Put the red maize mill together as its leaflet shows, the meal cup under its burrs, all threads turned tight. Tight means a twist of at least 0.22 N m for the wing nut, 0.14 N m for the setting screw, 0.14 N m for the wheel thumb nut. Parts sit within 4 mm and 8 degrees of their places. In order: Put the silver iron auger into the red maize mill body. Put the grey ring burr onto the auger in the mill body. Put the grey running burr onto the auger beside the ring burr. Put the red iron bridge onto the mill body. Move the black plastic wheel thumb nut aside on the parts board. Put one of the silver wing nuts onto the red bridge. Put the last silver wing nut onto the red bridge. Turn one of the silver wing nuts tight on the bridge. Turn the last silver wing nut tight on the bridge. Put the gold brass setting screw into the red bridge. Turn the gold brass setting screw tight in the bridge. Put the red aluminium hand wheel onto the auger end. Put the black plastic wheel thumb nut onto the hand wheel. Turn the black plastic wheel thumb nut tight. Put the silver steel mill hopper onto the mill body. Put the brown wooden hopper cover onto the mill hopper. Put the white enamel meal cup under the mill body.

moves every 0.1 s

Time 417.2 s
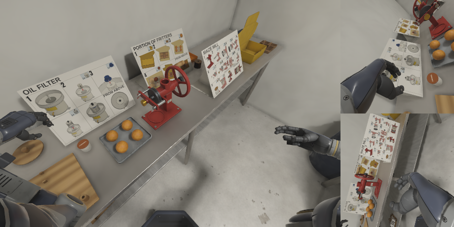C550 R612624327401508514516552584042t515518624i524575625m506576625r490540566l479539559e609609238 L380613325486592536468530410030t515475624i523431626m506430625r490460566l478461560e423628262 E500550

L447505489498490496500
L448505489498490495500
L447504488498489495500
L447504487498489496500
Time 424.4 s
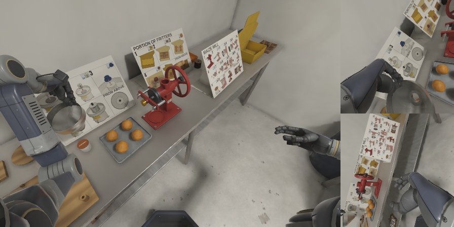C550 R612624327401508514516552584042t515518624i524575625m506576625r490540566l479539559e609609238 L407600351499600500512500401000t515462625i524452625m507449624r490457556l478458551e419614287 E500550

L550487517499502500500
L550487516499502500500
L550488516500502499500
L550488514500502499500
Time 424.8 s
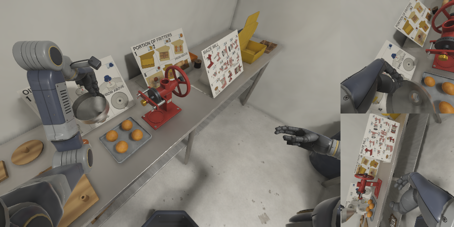C550 R612624327401508514516552584042t515518624i524575625m506576625r490540566l479539559e609609237 L430595359500600499509499400000t515462625i524452625m507449624r490457556l478458551e426610295 E500550

L548487513500502500500
L540489510
L529492507500501500500
L515495503
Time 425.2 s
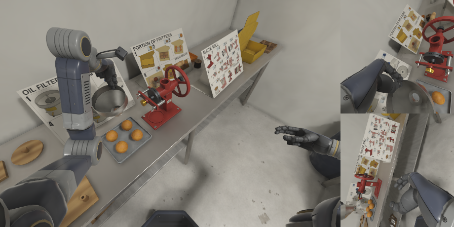C550 R612625327401508514516552584042t515518624i524575625m506576625r490540566l479539559e608609237 L446591363499600499507499400000t515462625i524451625m507449624r490457556l478458551e433606301 E500550

hold
hold
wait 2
Lt508460478m498514492
L498499499
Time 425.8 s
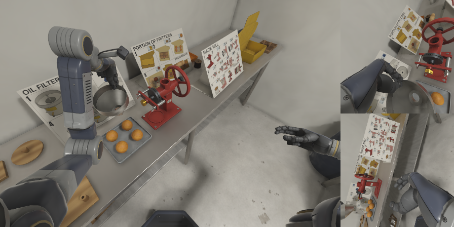C550 R612625327401508514516552584042t515518624i524575625m506576625r490540566l479539559e609609237 L446591363499600499507499400000t515462625i524451625m507449624r490457556l478458551e434605301 E500550

hold
hold
hold
B502497504
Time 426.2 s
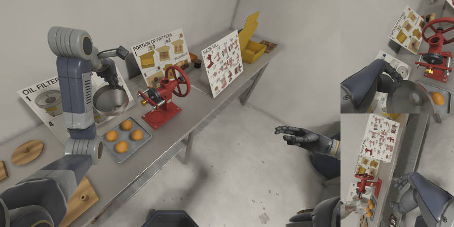C550 R612624327401508514516552584042t515518624i524575625m506576625r490540566l479539559e609609237 L446591363499600499507499400000t515462625i524451625m506449624r490457556l478458551e434605301 E500550

B510488515
B520476531
B528466544
B533461551
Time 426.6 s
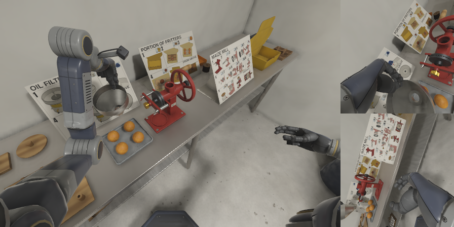C550 R613624328401508514517552584042t515518624i524575625m506576625r490540566l479539559e607609235 L446591364499600500507500400000t515462625i524451625m506449624r490457556l478458551e434605302 E500550

B535460552
Lt509460477i494517491 B532463548
B525471539
B515482525
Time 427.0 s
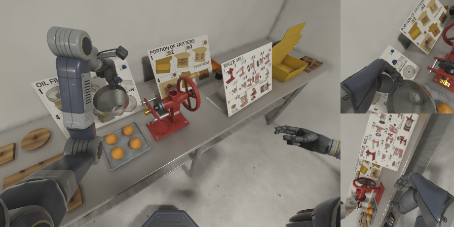C551 R611625327401508514516553584042t515518624i524575625m506576625r490540566l479539559e607609236 L445591363499600499507499400000t516462625i524451625m506449624r490457556l478458551e432605300 E500550

hold
hold
hold
hold
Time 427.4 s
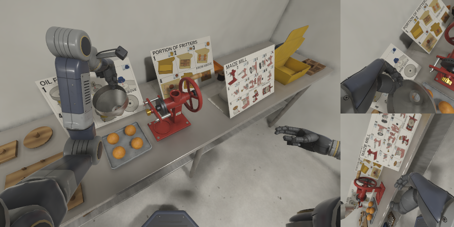C550 R612624327401508514516552584042t515518624i524575625m506576625r490540566l479539559e609610238 L446590363499600500507500400000t516462625i524451625m506449625r490457556l478458551e434606302 E500550

hold
hold
hold
hold
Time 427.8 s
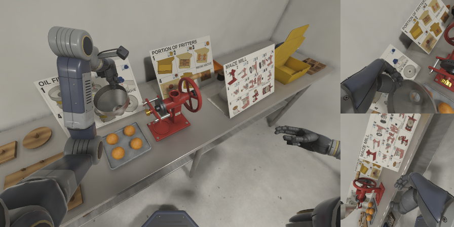C550 R612625327401508514516552584042t515518624i524575625m506576625r490540566l479539559e608609237 L446591363499600499507499400000t516462625i524451625m506449625r490457556l478458551e433605301 E500550

hold
L498499498
L503498501
L515495507
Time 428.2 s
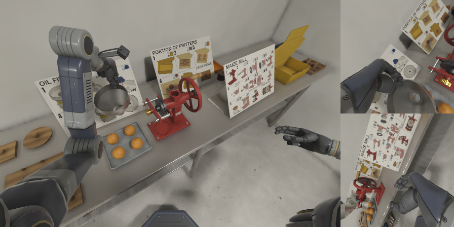C550 R612624327401508514516552584042t515518624i524575625m506576625r490540566l479539559e609609237 L446590363499600499507499400000t516462625i524451625m506449625r490457556l478458551e434605302 E500550

L528490514500501500500
L537486519500502500500
L541485521
L543484522500501500500
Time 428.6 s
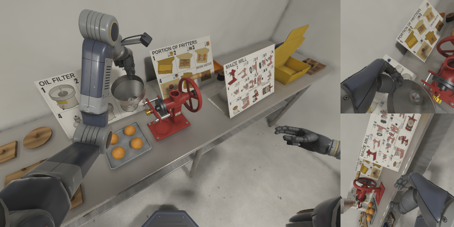C550 R612625327401508514516552584042t515518624i524575625m506576625r490540566l479539559e608609237 L464585373499600499505499400000t516462625i524451625m506449625r490457556l478458551e442598308 E500550

L543483521500502500500
L544483519500502500500
L545484517500502499500
L546485515
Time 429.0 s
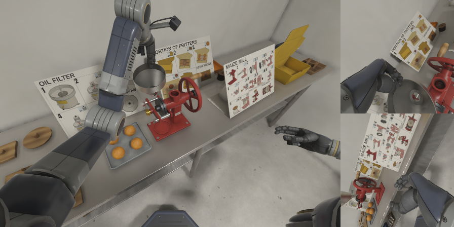C550 R612625327401508514516552584042t515518624i524575625m506576625r490540566l479539559e608609237 L484578381499600498502498400000t516461625i524451625m506449625r490457556l478458551e453586313 E500550

L546486512500502500500
L546488511
L541493509501501499500
L528502506501501499500
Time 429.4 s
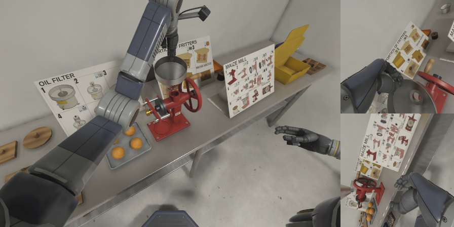C550 R612625327401508514516552584042t515518624i524575625m506576625r490540566l479539559e608609237 L503575386499600499500499400000t516461625i524450625m506449625r490457556l478458551e465574314 E500550

L514508503
L504506500
hold
hold
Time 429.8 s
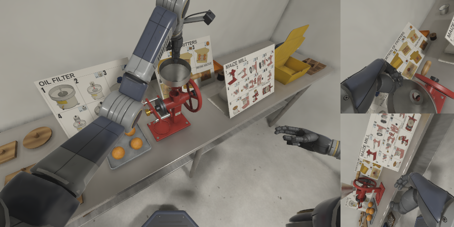C550 R612624327401508514516552584042t515518624i524575625m506576625r490540566l479539559e608609237 L506577387499600499500499400000t516461625i524450625m506449625r490457556l478458551e468575314 E500550

hold
Lt507460476m498513493
hold
L499500499497500500500
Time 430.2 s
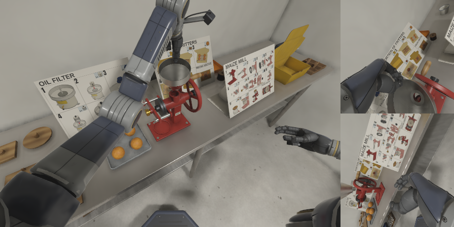C550 R612625327401508514516552584042t515518624i524575625m506576625r490540566l479539559e608609237 L506577387499600499500499400000t516461625i525450625m509449625r490457556l478458551e467575314 E500550

L499501499493500501500m496515491
L500501500490500501500
L501502501488500501500
L500502500489500501500
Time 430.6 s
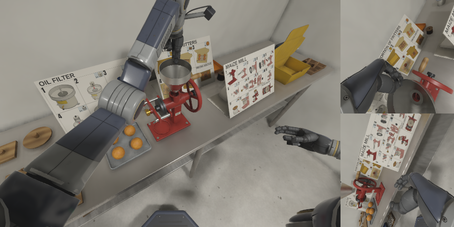C550 R612625327401508514516552584042t515518624i524575625m506576625r490540566l479539559e608609237 L506579387497599483500483401000t516461624i525450625m506449625r490457556l478458551e470566314 E500550

L499501499492500501500i493519491m499514492
hold
L498499498499500500500
hold
hold
